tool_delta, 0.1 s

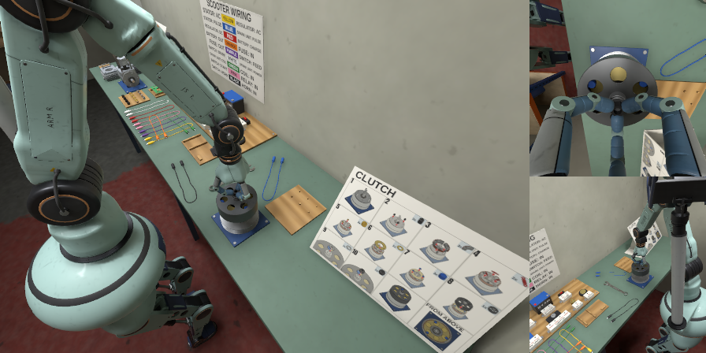R -97 587 479, 0 100 0, 98 0 19, 13, tips 0 -14 132, 12 8 132, -13 7 132. Base. Camera 736, -1 73 68, 100 2 0

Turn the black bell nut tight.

R500498500500500556487t500508494i490490492m512494491 B500500500
